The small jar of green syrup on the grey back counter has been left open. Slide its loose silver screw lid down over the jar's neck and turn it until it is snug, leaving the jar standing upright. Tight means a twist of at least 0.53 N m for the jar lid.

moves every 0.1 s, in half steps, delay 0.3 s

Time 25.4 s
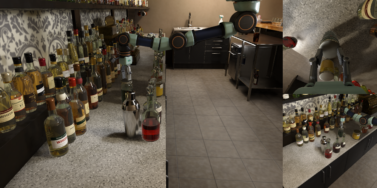C521 R474600575500600500435500576045e550546569

R503514500500522500500
R504520499500544500500
R506524498500568500500
R509530498500588500500
R510534497500598500500
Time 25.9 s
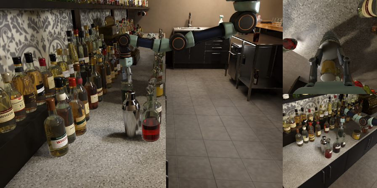C521 R474602575500600500444500583046e551548569

R510538497500604497500
R512542496500604497492
R512542496499604498500
R512544496499602498500
R512544496499604498500
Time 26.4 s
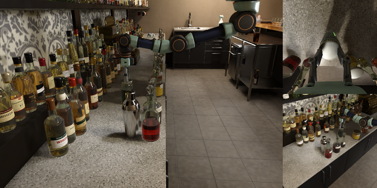C521 R474602575500600500524500597049e551550568

R512544496499602498500
R512542496497604500500
R514542495499604498500
R514542495499604498500
R514544495499598498500
